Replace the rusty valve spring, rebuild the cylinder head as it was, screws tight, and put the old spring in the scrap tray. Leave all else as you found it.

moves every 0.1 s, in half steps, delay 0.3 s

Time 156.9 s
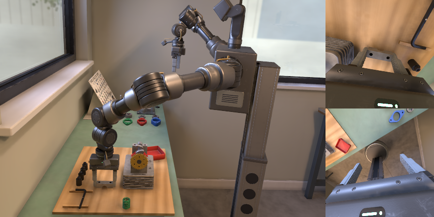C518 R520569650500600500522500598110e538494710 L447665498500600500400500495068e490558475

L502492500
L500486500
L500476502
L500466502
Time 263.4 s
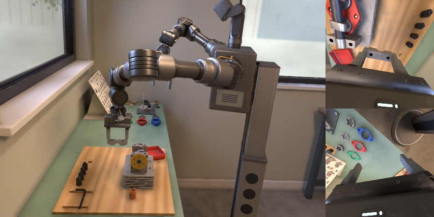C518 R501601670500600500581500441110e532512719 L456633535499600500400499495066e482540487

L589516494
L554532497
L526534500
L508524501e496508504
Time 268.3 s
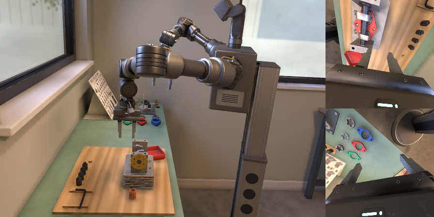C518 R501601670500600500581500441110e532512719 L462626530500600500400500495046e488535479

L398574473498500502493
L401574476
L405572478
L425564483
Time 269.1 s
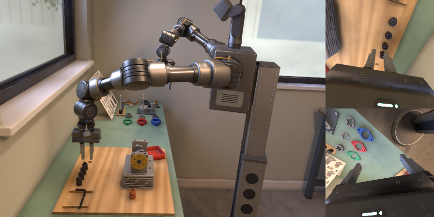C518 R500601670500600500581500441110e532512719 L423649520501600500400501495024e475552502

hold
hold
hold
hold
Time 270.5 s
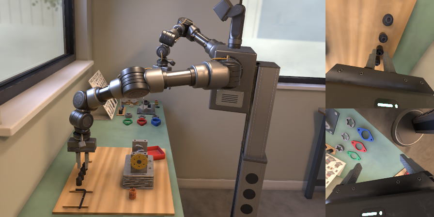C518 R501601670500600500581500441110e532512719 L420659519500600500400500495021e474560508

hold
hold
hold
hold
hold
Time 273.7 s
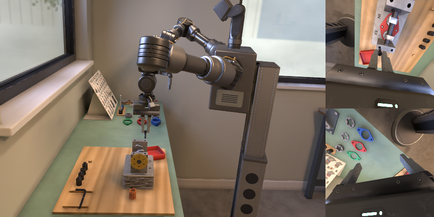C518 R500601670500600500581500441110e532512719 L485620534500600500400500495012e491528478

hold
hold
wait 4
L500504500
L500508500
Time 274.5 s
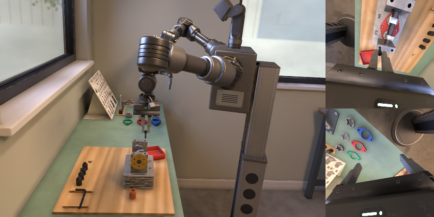C518 R501601670500600500581500441110e532512719 L485620534500600500400500495012e491528478

L500510500
L500510500
L500510502
L500512502
L502512500
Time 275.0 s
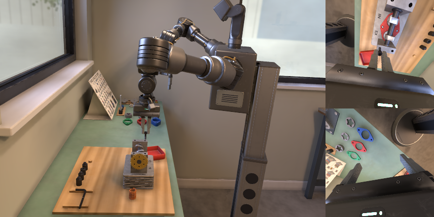C518 R501601670500600500581500441110e532512719 L485621534500600500400500495012e490529478

L502512500
L500510500
L500510500
L500510500
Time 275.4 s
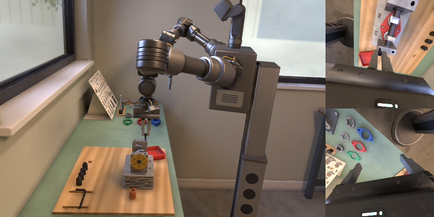C518 R501601670500600500581500441110e532512719 L485623534500600500400500495012e489531479

L500510500
L500510500
L500512500
L500512500
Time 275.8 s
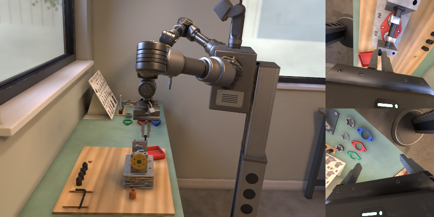C518 R501601670500600500581500441110e532512719 L485626534500600500400500495012e489532479

L500510500
L500508500
hold
L500500500
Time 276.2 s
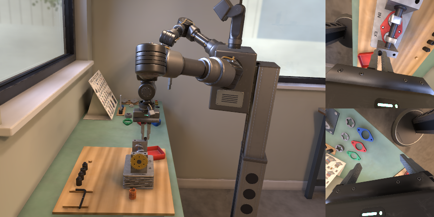C518 R501601670500600500581500441110e532512719 L485628534500600500400500495013e488534479

hold
hold
hold
hold
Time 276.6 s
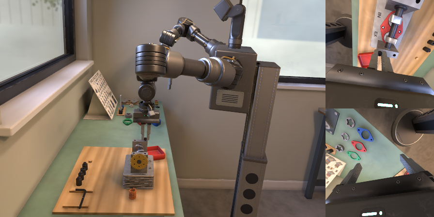C518 R501601670500600500581500441110e532512719 L485628534500600500400500495012e488535479

hold
L500500500500500500510
hold
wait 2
L500496500
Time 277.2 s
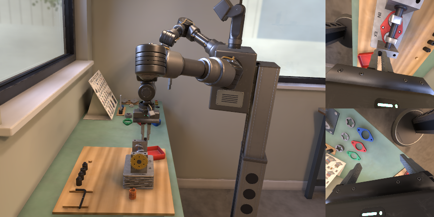C518 R501601670500600500581500441110e532512719 L485628534500600500400500495013e488535479

L502486500
L494474500
L470470498500494502500
L436472496500486502500
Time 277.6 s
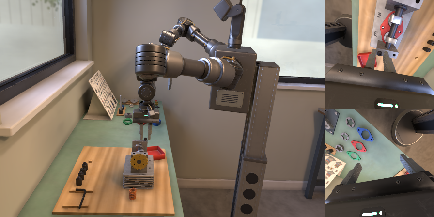C518 R501601670500600500581500441110e532512719 L485628534500600500400500495022e488534479

L404486494500480500500
L382502492500478500500
L374526492500478500500e474514536
L376546492500478500500e467522546
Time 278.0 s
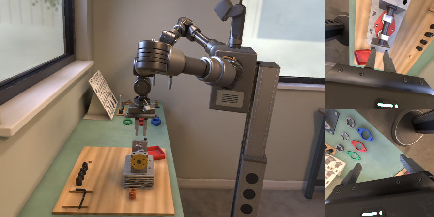C518 R501601670500600500581500441110e532512719 L477622534499600500401499489022e489532478

L382562492500478502500
L388572491500476502500
L390576491500476502500
L388576491500478502500
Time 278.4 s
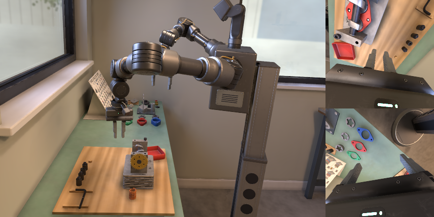C518 R501601670500600500581500441110e532512719 L454628532501600500403501475022e485534484

L392574493500480502500
L404570494500480502500
L428564497500482502500
L456552497498488502500
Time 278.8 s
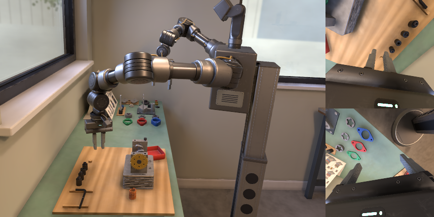C518 R501601670500600500581500441110e532512719 L432642530501600500408501460022e478544496

L480538499498494502500
L494522500
L500510500
hold
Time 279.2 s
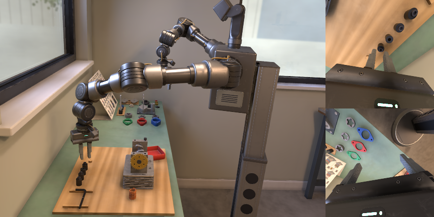C518 R500601670500600500581500441110e532512719 L420653529501600500413501451022e473556511

hold
hold
hold
hold
hold
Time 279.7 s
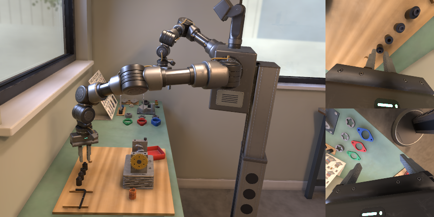C518 R501601670500600500581500441110e532512719 L419656529500600500413500451022e473558513

L500506500
L498512500
L500518500
L500516500
L500512500
L500506500
hold
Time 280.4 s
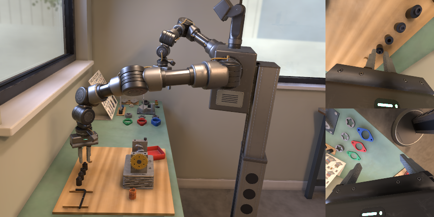C518 R501601670500600500581500441110e532512719 L419657529500600500413500451022e473560514

hold
L500500500500500500478
hold
hold
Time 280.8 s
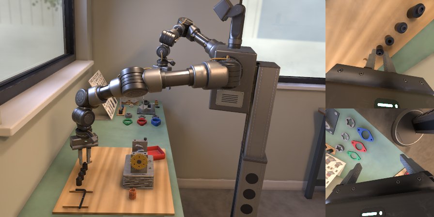C518 R501601670500600500581500441110e532512719 L419659529500600500413500451022e473561514

hold
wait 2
L502488500
L502476500
L500460500e503464486
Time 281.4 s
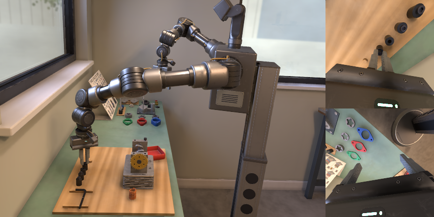C518 R501601670500600500581500441110e532512719 L419659529500600500413500451012e473561515

L504450498500498500500e501460482
L516436501500490500500e506450466
L536426504502480500500e514442443
L570426505500470500500
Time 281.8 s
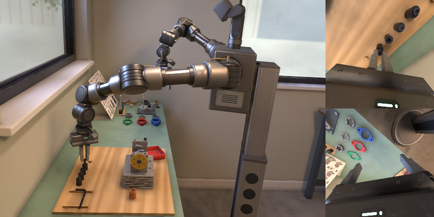C518 R501601670500600500581500441110e532512719 L419654529500600500413500451012e473558513

L598420506500466500500
L616424507500464498500
L620424508502464498500e541442424
L620426510502462498500e540434440
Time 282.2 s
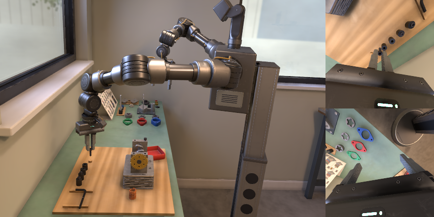C518 R500601670500600500581500441110e532512719 L428640530499600500421499438012e475547503

L621426512500462498500e539430452
L622430510500464496500e539442456
L614438509500466498500e536440468
L592470506500470498500e523460481
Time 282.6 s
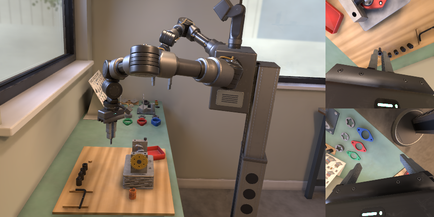C518 R501601670500600500581500441110e532512719 L451626532498600500439499421012e483536487

L566502504500476498500
L534520502500486496500
L512520501
hold
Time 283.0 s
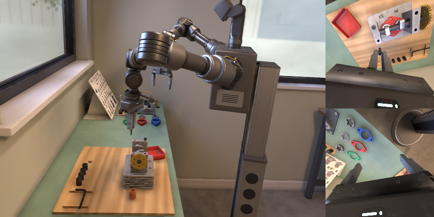C518 R501601670500600500581500441110e532512719 L471616534498600500457499410012e490525480

L500504500
hold
hold
hold
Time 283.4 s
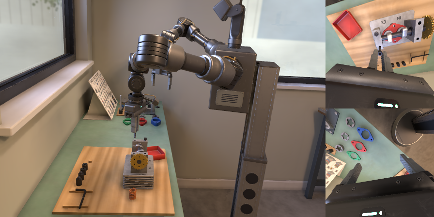C518 R500601670500600500581500441110e532512719 L473619534500600500461500408012e490527480

hold
hold
hold
hold
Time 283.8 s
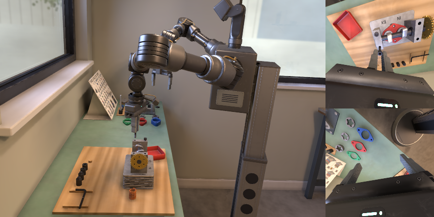C518 R501601670500600500581500441110e532512719 L473619534500600500460500408012e490527480

hold
L500500500
L500504500
L500508500
L500510500
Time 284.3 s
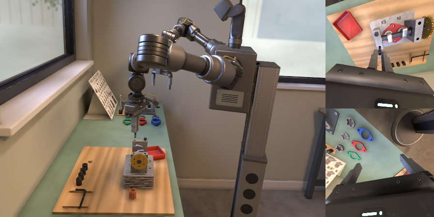C518 R501601670500600500581500441110e532512719 L473619534500600500460500408012e490527480

L500510500
L500512500
L500512500
L500512500
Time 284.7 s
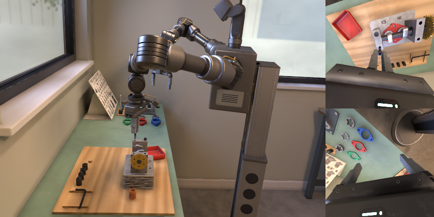C518 R501601670500600500581500441110e532512719 L473621534500600500460500408012e489528480

L502510500
L502510500
L502510500
L500510500
